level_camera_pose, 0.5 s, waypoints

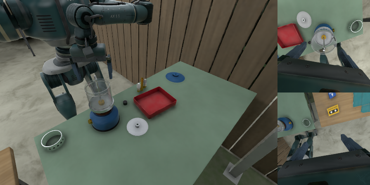R -552 116 230, 0 100 0, -76 0 -66, 110. L -171 294 446, 0 100 0, -99 0 -10, 110. Base. Camera 570, 0 65 76, 100 0 0
R362529307500600500424500434110 L457574362500600500401500490110 B500500500

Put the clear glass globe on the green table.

L457588362500600500401500490110
